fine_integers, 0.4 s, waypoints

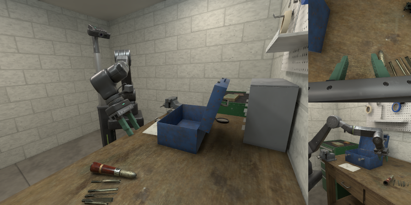R 82 -724 152, 46 -24 -86, -45 -89 0, 48. Camera 88 -1240 382, 15 96 -23, 99 -17 -4
8161,-72404,15224,28300,-6778,7885,4838

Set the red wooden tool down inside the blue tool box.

-4162,-75835,9236,28840,-6064,7521,4838
